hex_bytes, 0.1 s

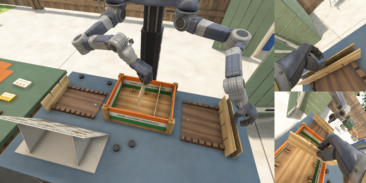R 42 533 574, 3 100 -6, 97 -4 -24, 0, tips 15 40 124, 24 54 125, 5 54 125, -10 42 56, -22 42 51. L 504 630 394, 0 100 0, -97 0 25, 13, tips 15 -33 124, 23 -60 125, 6 -61 125, -10 -40 66, -21 -39 59. Base. Camera 749, 1 73 69, 100 -1 0

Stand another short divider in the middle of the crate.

8057F58518067F280EFFF800800800800800800800800800800800800800800800800800800800800800DD2800800800800800800800800800800800800800800800800800800
